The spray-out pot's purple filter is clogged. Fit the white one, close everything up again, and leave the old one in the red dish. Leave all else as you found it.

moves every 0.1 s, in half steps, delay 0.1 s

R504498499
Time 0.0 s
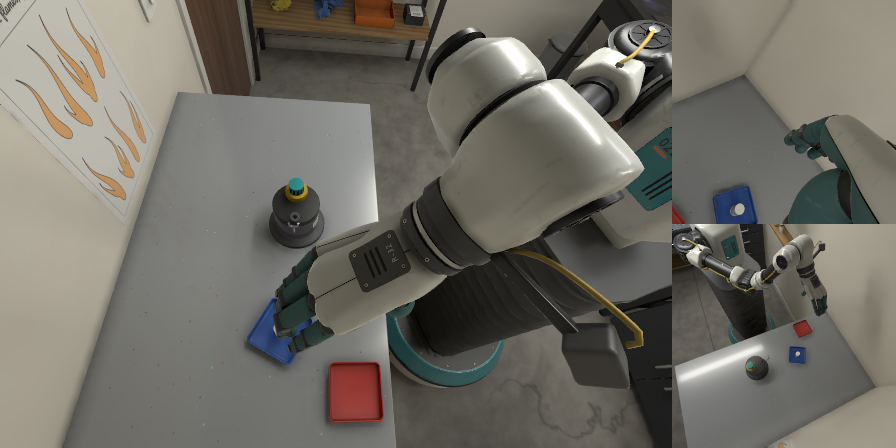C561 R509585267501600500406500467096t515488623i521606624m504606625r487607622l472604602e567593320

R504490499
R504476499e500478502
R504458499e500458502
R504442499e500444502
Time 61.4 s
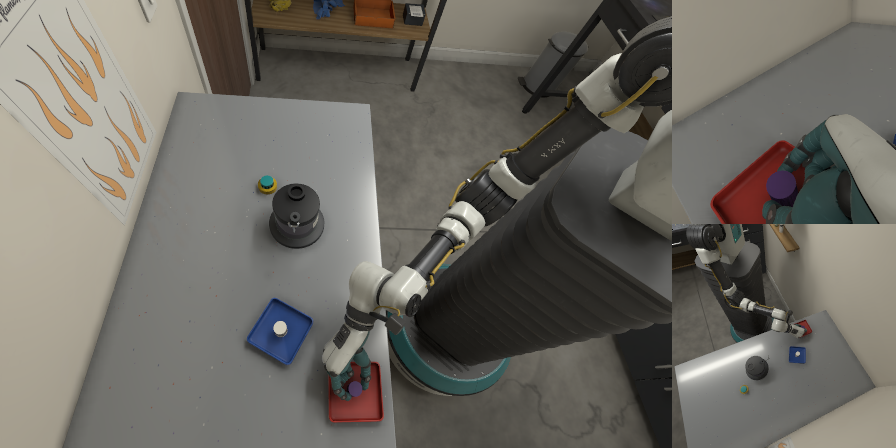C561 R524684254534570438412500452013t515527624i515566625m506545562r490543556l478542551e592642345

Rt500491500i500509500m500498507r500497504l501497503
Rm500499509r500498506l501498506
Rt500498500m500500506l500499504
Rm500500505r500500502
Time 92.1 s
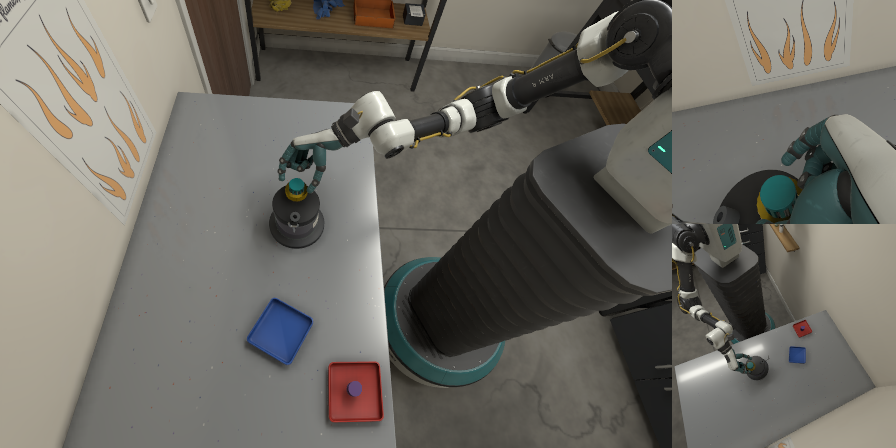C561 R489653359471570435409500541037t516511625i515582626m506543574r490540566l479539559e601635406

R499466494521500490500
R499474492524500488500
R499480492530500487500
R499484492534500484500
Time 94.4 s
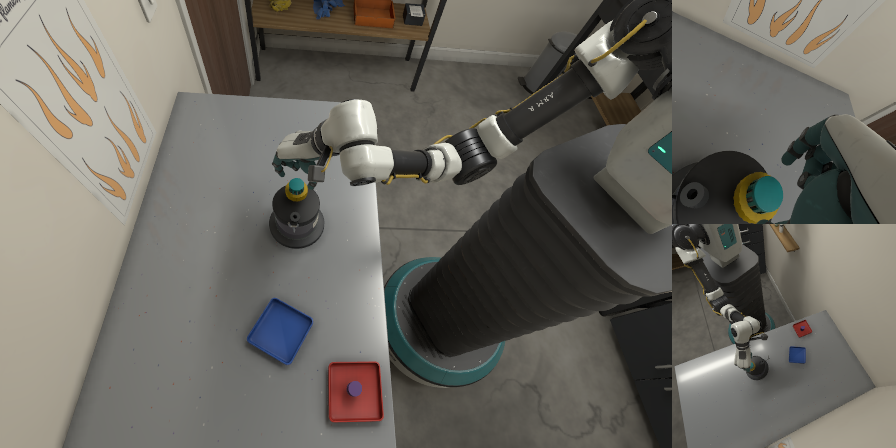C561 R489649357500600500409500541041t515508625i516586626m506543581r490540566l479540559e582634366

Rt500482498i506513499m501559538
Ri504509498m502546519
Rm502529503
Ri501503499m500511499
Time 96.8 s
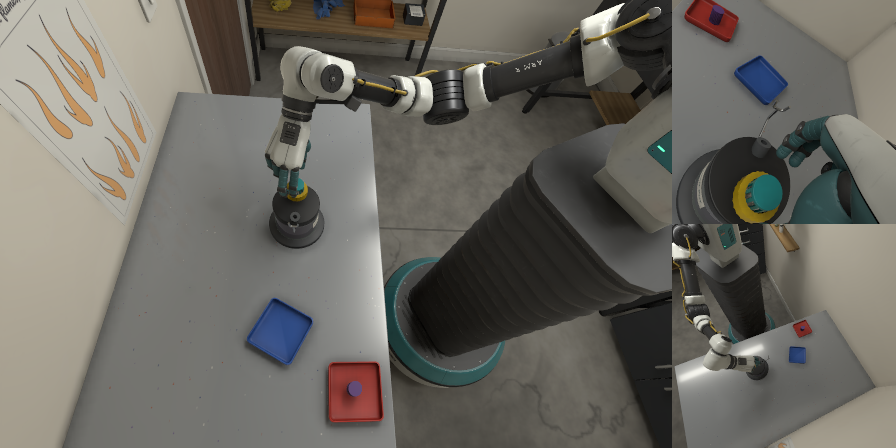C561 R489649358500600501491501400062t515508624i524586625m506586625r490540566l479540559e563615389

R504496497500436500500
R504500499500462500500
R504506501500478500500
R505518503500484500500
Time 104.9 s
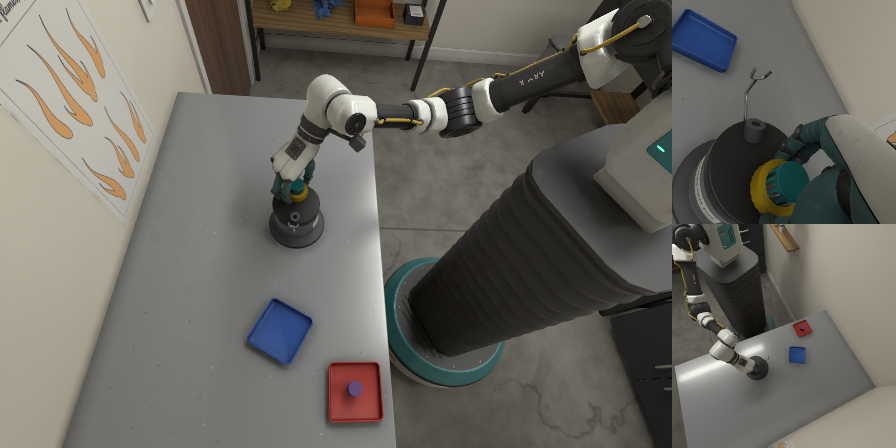C561 R489661358500600500417501445044t514518624i524577625m506576625r490540558l479540553e583632392

R504496497500620502500t504520496r500501498l500501498
R504496497500620502500
R502496498500620500500
R502496498502620500500r499501499l500501499
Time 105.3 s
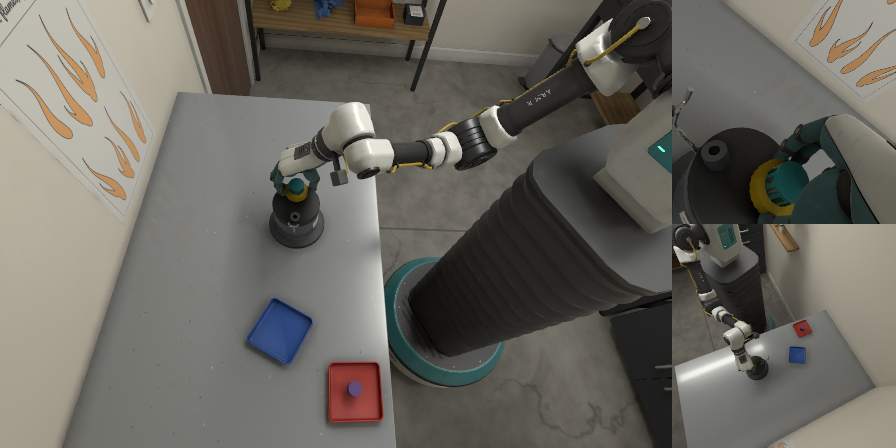C561 R489661358500600499403500522044t515518624i524577625m506576625r490541556l478540551e587637373

R502496498502620500500
R501496496502618502500
R500494498502618502500
R500494498502612500500
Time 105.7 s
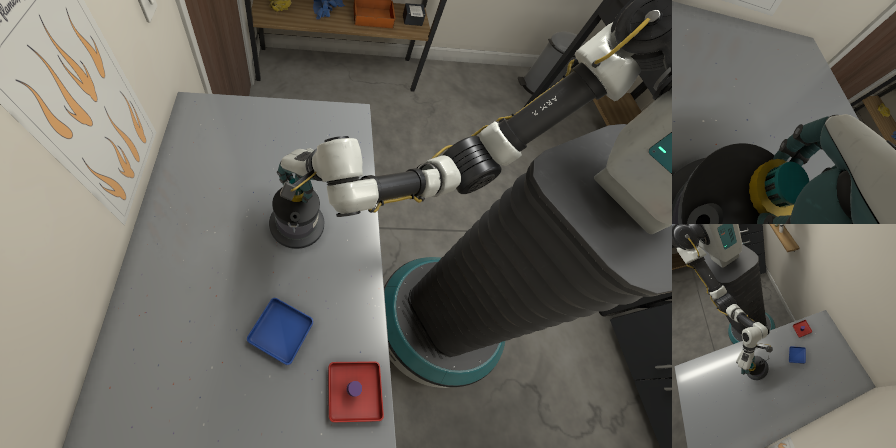C561 R489661358500600499449501586044t515517624i524577625m506576625r490542556l478541551e578630356

R500494498502586500500
R502494498502558502500t503514498i499493499m500494499r500501500
R502494500502528502500t501503500i500499500m500498500r500501500
R502496500500512500500t501499500i500502500m500501500r500499500
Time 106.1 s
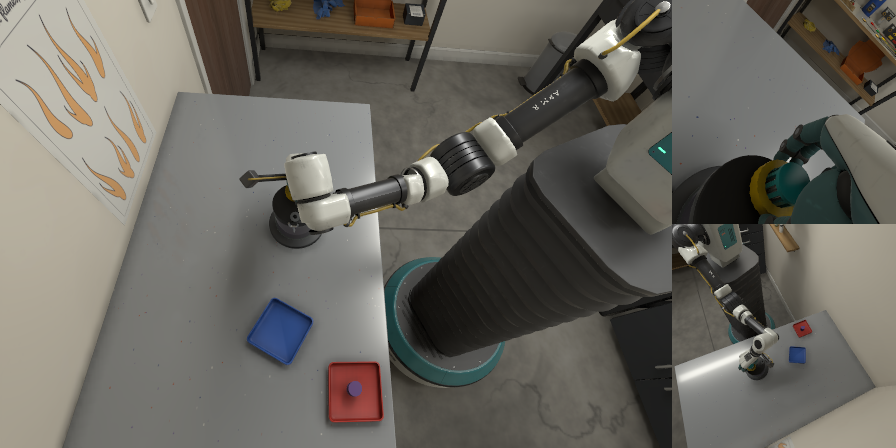C561 R489661358500600500489500599044t514517624i524577625m506576625r490542556l478541551e571622351

Rt501497500i500504500m500504500r500499500
R502496498500500500500t501495500i500506500m500506500r500499501l500500501
Ri500504500r500499504l500499503
hold
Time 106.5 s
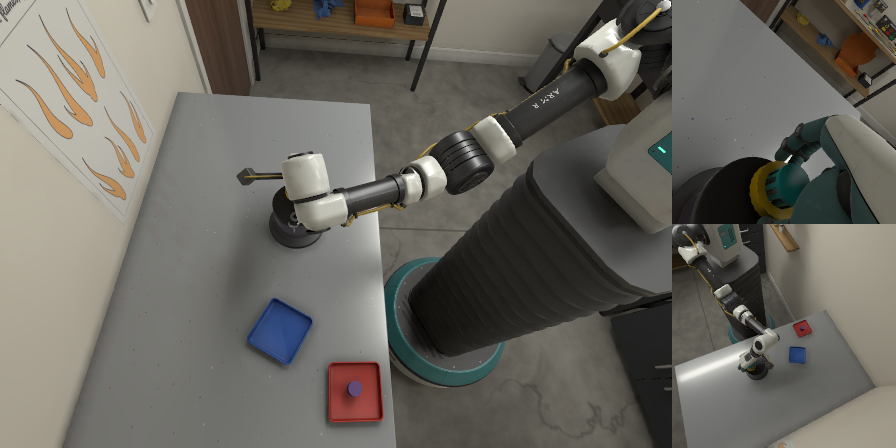C561 R489661358500600500491500600053t515512625i524581625m506580626r490541556l478541551e569620350

Rt500500499r500499506l501498506
Rt500501500l501500504
Rr500499503
Rr500500502l500500502
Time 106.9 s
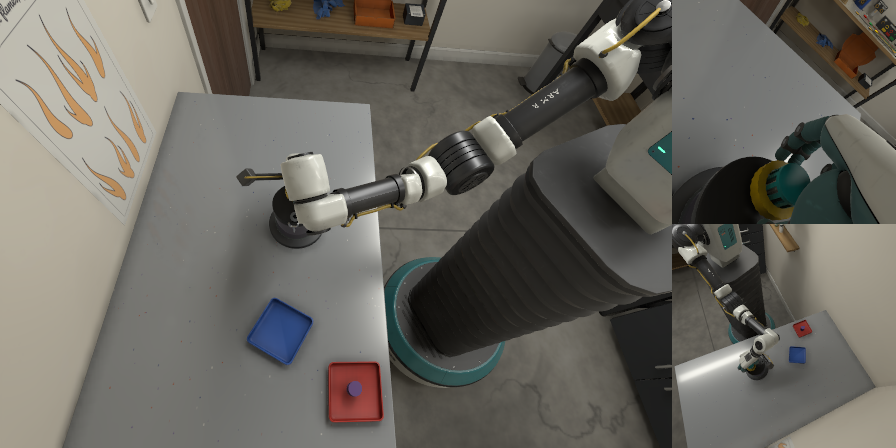C561 R489661358500600500491500600055t515512625i524582625m506582626r490540564l478540558e569620350

R502496500r500500502
Rr500500502
Rr500500502l501500501
R504496499500488500500
R504496499500468500500
R504498499500438500500
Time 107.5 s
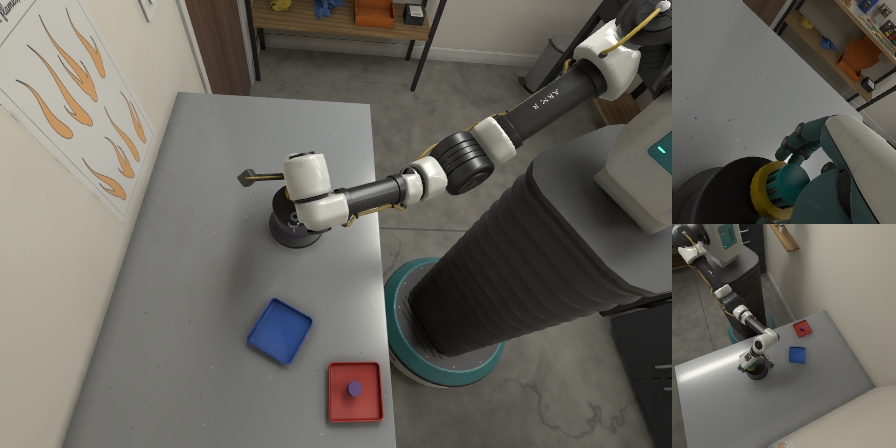C561 R489661358500600500486500599055t515512625i524582625m506582626r490540566l479540559e570621351

R502496500500408500500
R504496499500390500500
R504496499500382500500
R502496500500382502500
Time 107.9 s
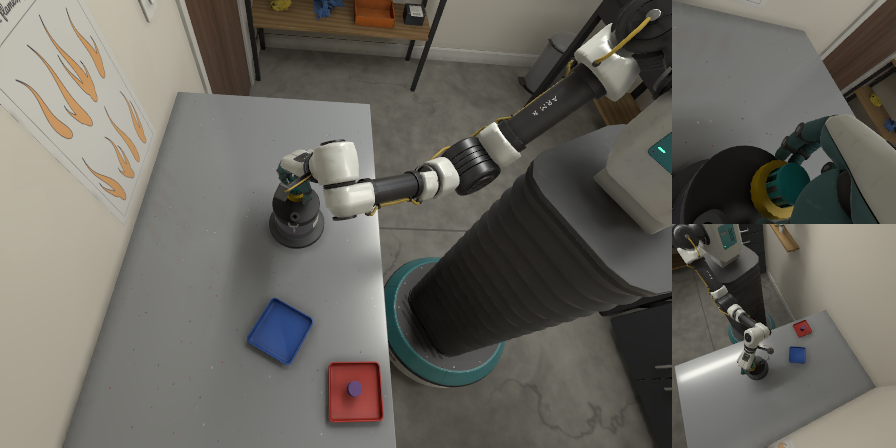C561 R489661358501600500424501564055t515512625i524582625m506582626r490540566l479540559e583634361

R502496500500382502500
R502496500500382500500
R502496500500382500500
R502496500498384500500
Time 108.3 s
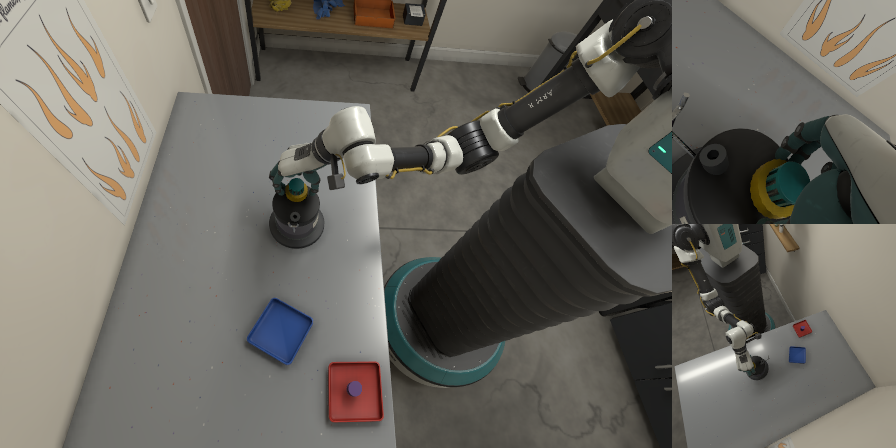C561 R489661358500600501401500488055t515512625i524582625m506582626r490540566l479540559e587636381

R502498500498384498500
R502496500500386498500
R500494498500390498500
R502496498498392498500
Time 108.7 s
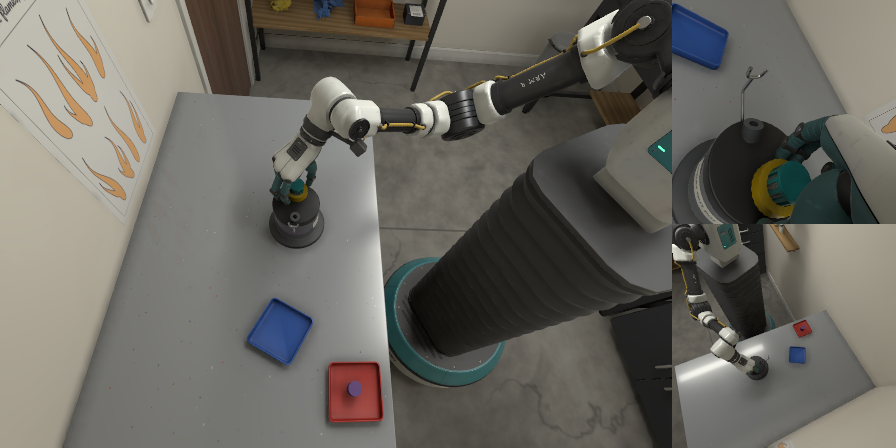C561 R489661358500600502431501428055t515512625i524582625m506582626r490540566l479540559e581630393

R502496500498394498500
R502496500498398498500
R502494498500408498500
R502494498500418500500
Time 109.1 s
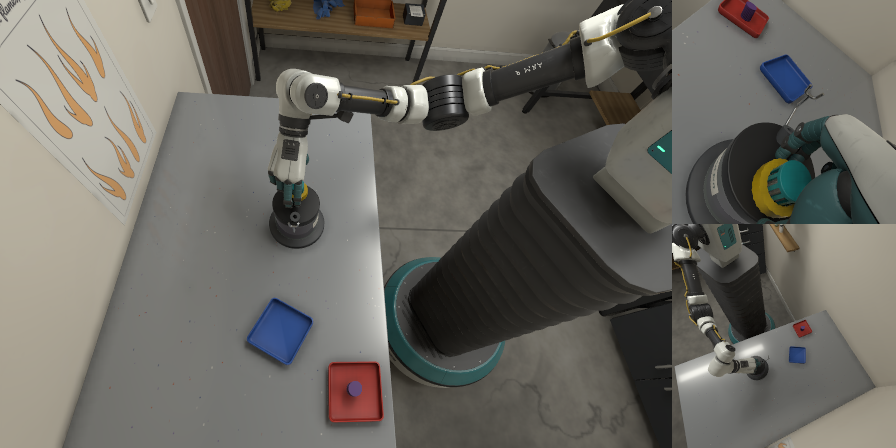C561 R489661358500600501502501400055t515512625i524582625m506582626r490540566l479540559e564617387

R502494500500426500500t500505500i500495500m500495500
R504496499500436500500
R506494497500452500500i500495500m500495500
R506496499500474500500t500499500i500495500m500494500
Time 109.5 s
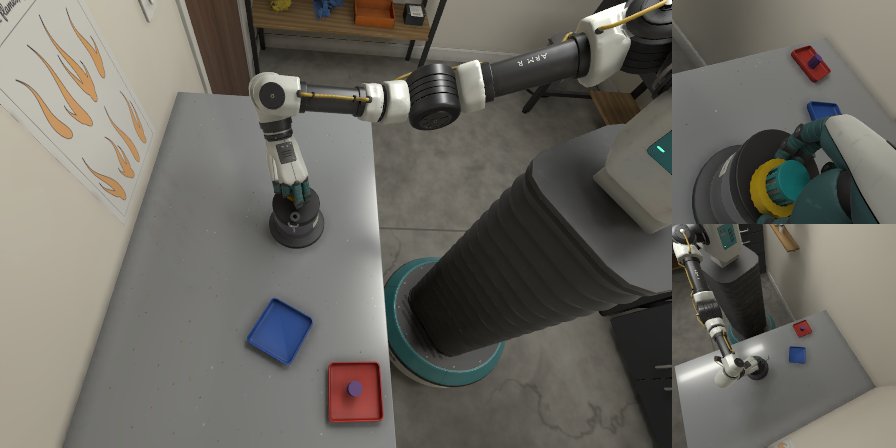C561 R488661358500600500542500409048t515515625i524579625m506578626r490540566l479540559e554606377

R506496501500496500500t500505499i499498500m500498499
R506496501502520502500t501513498i499495499m500495498r500501498l500500498
R505496503502540502500t501521496i499492498m500493497r500500497
R504496501500560500500i499491499m500491498l500500497
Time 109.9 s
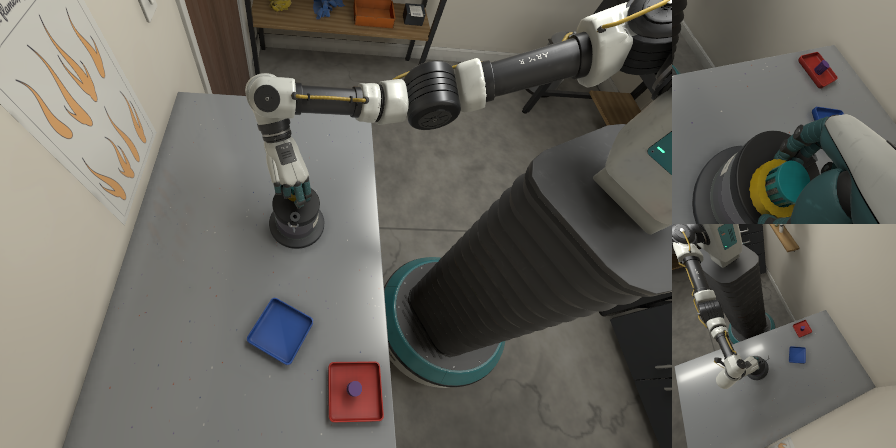C561 R488661358500600501540501408045t514516624i524577625m506576625r490540565l479540558e553603375

R504496501500570500500t503520497i499489499m500489498r500500497
R506496499500578500500r500500497l501501498
R506496499500590500500t504519496l501501498
R506496499498602500500i499489498r500500497l500501498
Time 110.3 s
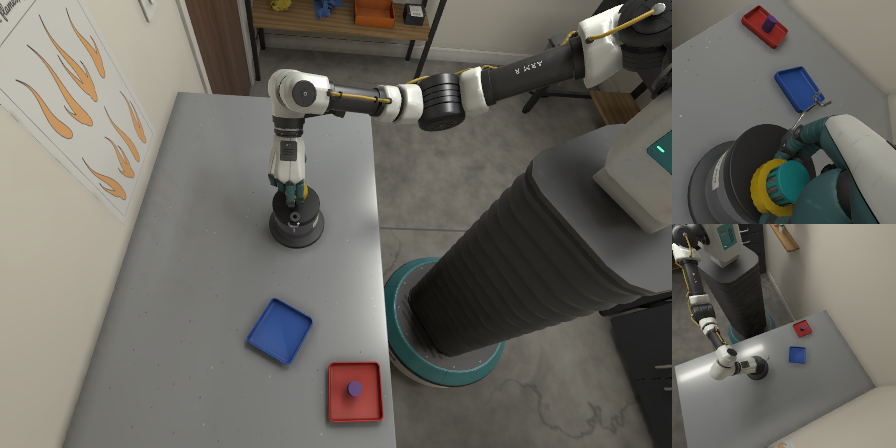C561 R489661358500600501493501400044t514518624i524577626m506576625r490540561l479540555e564617387

R504496499498608502500
R504496497500608502500t504520496r500501497l500500498
R504496497500610502500
R504496497500614502500r500501498l500501498
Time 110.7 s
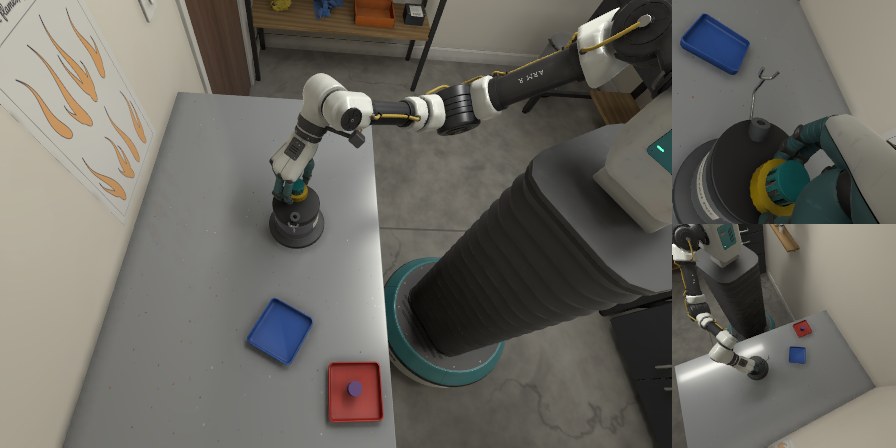C561 R489661358500600501429501430044t514518624i524577625m506576625r490540558l479541553e579628395

R504496497500618502500
R503496495500620500500
R501496496500620500500r500501499l500500499
R502494498502620500500
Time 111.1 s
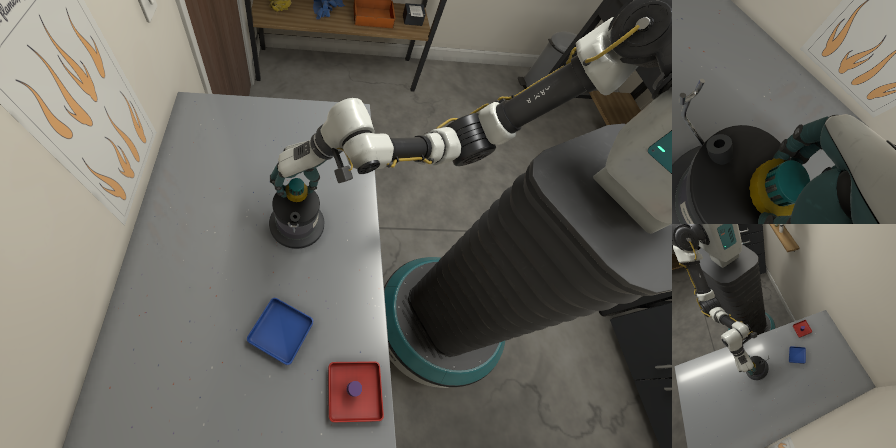C561 R489661358501600499401501512044t515518624i524577625m506576625r490541557l478542552e587637375

R502494498502620502500
R501496496502620502500r499501499
R499494496502618502500
R500494498502618500500
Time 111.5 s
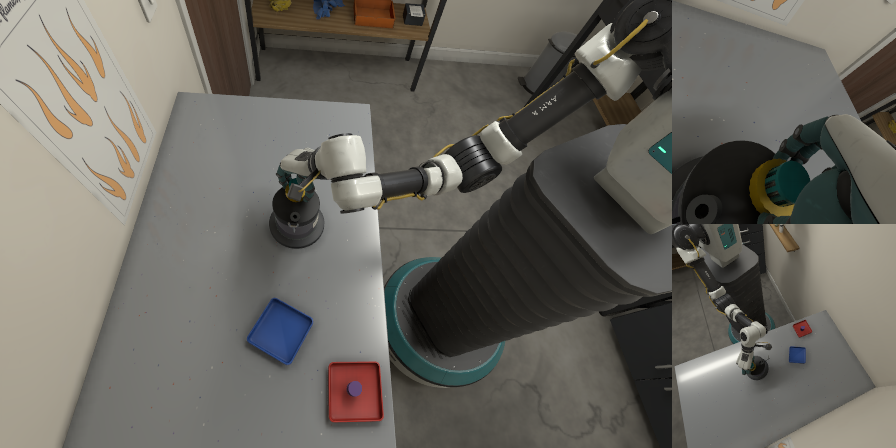C561 R489661358500600500433500574044t515517624i524577625m506576625r490542556l478542551e583634361

R500494498502600500500
R500494500502574500500t503518497i499491499m499491498
R500494500500542502500t501508499i499496500m500496499
R502494500500518502500t501500500i500501500m500501500
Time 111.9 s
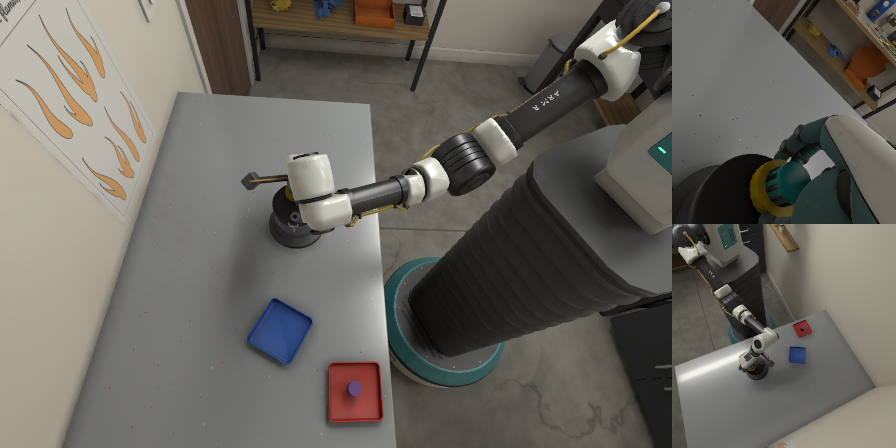C561 R489661358500600500489500599044t514517624i524576625m506576626r490542556l478542551e570621351

Rt501498500i500503500m501503500
Rt501496500i500505500m500505500
Rt501496500i500506500m500506500r500498502l500499501
Ri500503500m500504500r500498506l501498505
